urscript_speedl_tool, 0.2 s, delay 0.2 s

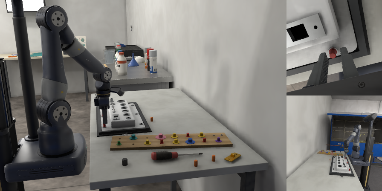R -196 477 1334, -1 100 0, 15 0 -99, 24. Base. Camera 531, -1 26 97, 100 3 0

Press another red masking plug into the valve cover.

speedl(in_tool([0.159, 0.156, -0.001, 0.00, 0.00, 0.00]), a=5)
rq_move(198)
set_base([0.000, 0.000, 0.00])
